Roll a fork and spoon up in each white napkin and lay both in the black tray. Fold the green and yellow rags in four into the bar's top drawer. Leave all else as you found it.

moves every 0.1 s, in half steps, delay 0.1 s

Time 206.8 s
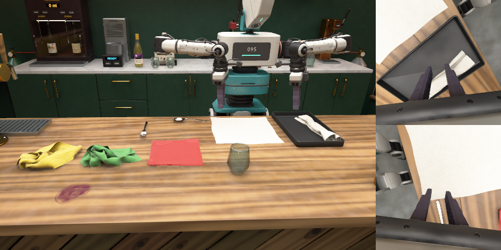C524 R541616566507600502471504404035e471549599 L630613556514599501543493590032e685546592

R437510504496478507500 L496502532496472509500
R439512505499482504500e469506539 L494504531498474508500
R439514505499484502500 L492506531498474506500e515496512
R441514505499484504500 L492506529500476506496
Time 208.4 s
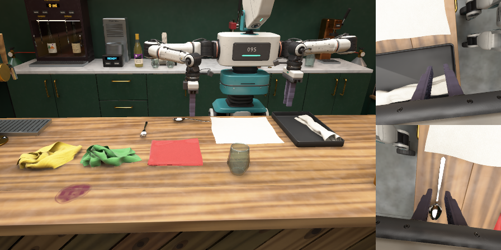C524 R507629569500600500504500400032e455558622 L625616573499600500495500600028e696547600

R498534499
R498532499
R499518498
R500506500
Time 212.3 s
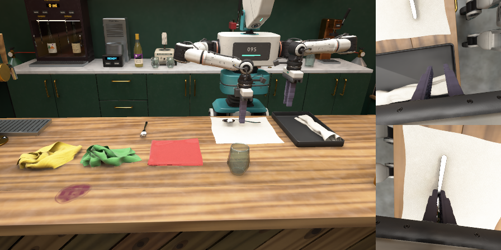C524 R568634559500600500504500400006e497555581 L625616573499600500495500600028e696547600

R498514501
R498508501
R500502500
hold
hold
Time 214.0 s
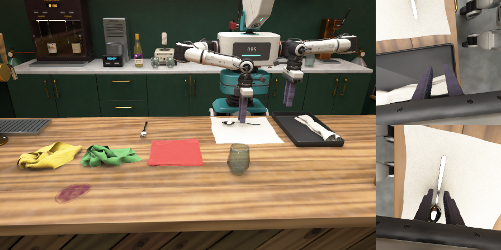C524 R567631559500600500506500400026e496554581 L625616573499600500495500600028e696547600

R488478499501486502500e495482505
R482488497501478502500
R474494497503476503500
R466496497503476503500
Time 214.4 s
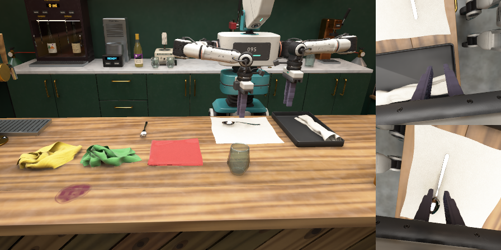C524 R565625558499600500518501402026e495550582 L625616573499600500495500600028e696547600

R456496495501476504500
R448496493501474504500
R442496493503474503500
R436496491503476503500
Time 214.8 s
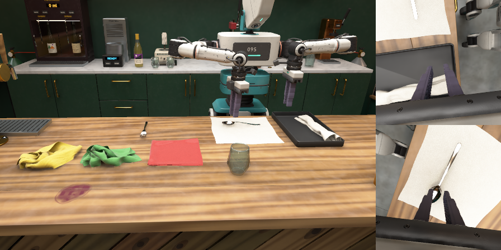C524 R556624557496600501536503407026e489551585 L625616573499600500495500600028e696547600

R428496489501476502500e457498528
R424496490501476504500e456494532
R420496491501476504500
R416496488503474505503
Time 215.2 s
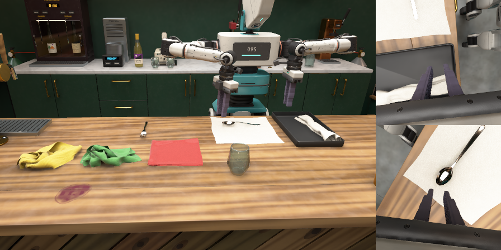C524 R540623555494600502553505415026e479551591 L625616573499600500495500600028e696547600

R413496485503474503500
R412498487503476503500
R410498489501476504500
R410498487501476504500e468502537
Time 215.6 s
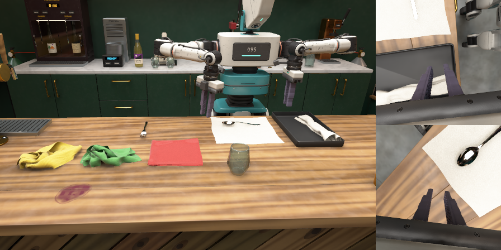C524 R521622553491600503568508427029e470552600 L625616573499600500495500600028e696547600

R410498487503474505500e472500534
R410498489503474505500e474500535
R410498489501476504500
R414498488501476502500
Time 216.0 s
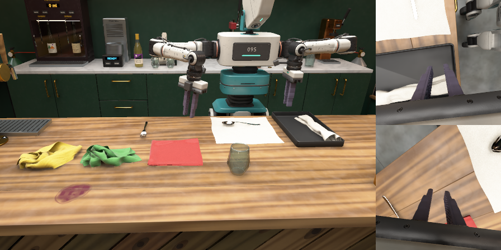C524 R501622550488599502581511442029e463553608 L625616573499600500495500600028e696547600

R417498486501474504500
R421500487501474504500
R424500488503476505500
R428498489503476505500
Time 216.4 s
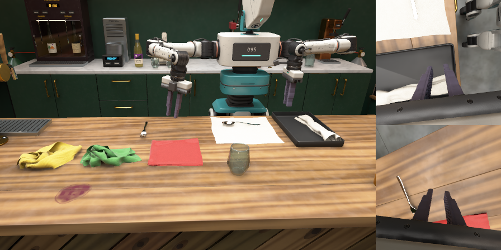C524 R482622547485599501590514458029e459555614 L625616573499600500495500600028e696547600

R437498490501474504500
R442500491501476502500
R446504492503480503500e496498509
R450506493503482505500e499494504
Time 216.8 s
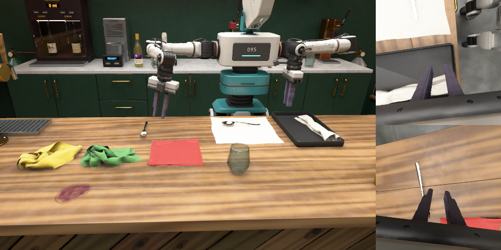C524 R467622545483599499596516476029e457556617 L625616573499600500495500600028e696547600

R454512494501484504500
R458514493501486504500
R458516495503486503500
R464518495503486503500
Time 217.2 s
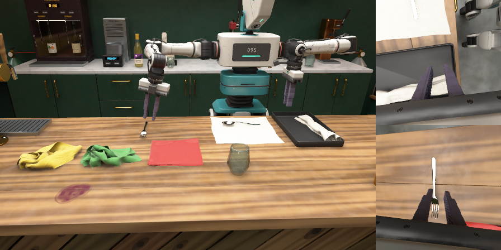C524 R457624544480598499597519489029e457556618 L625616573499600500495500600028e696548600

R478512496
R492504498499498502500
hold
hold
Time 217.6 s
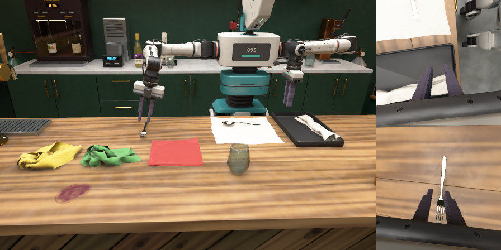C524 R452626543479598499598521495029e457557618 L625616573499600500495500600028e696547600

R501512502500500500500
R503522503500498500497
R503528503500496500500
R501528502
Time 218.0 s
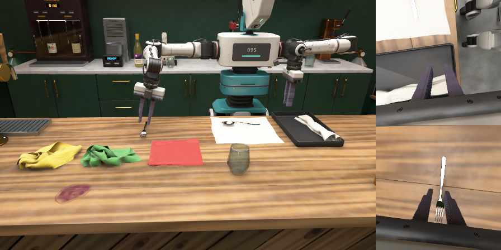C524 R452629543479598499598521496029e457557618 L625616573499600500495500600028e696548600

R501526502501496498500
R503524505
R501514502500498500500
hold
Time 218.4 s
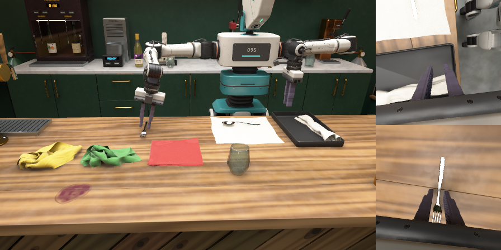C524 R452635544479598499598520499026e456559619 L625616573499600500495500600028e696548600

hold
hold
hold
R500500500500500500474
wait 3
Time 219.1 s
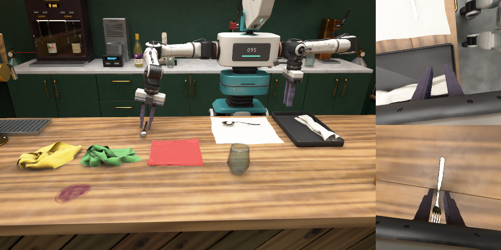C524 R452635544479598499598521499016e456559619 L625616573499600500495500600028e696548600

hold
hold
hold
hold
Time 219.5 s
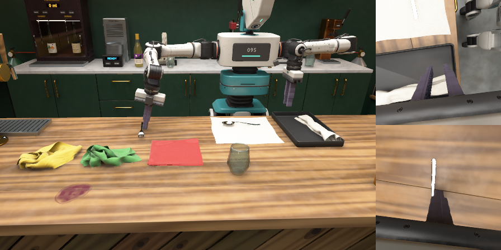C524 R452635544479598499598521499000e456559619 L625616573499600500495500600028e696548600

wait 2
R501492498500502500500
R501482498
R501480498500502500500
R500486500500502500511
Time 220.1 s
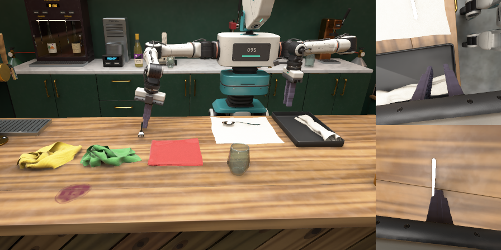C524 R452633544479598499598521498000e456559618 L625616573499600500495500600028e696548600

R497492497500504500500
R492494492500504500522
R490496489
R488498491500502500500
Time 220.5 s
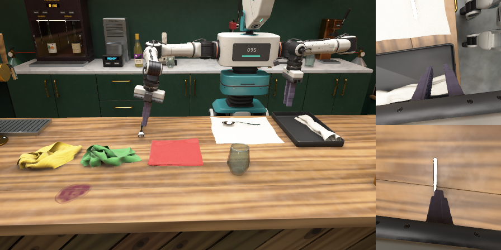C524 R452631543479598499598521496006e457558618 L625616573499600500495500600028e696548600

R489502493
R493506494
R495506497
hold
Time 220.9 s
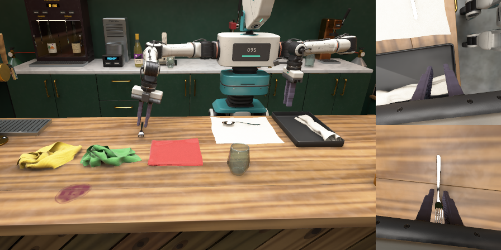C524 R449631541479598500598521495022e458558616 L625616573499600500495500600028e696548600

R500502500
R500506500
R500510500
R500514500
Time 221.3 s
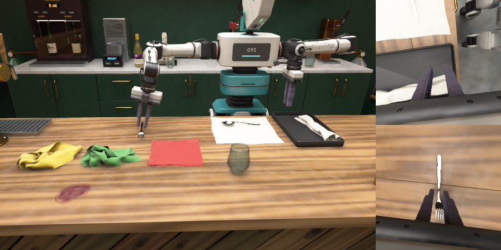C524 R449632541479598499598521495022e458558616 L625616573499600500495500600028e696548600

R500516500
R500516500
R500512500
hold
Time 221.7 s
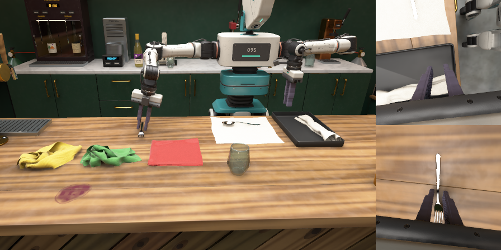C524 R449636541479598500598521495022e458559616 L625616573499600500495500600028e696548600

hold
R500502500500502500493
hold
hold
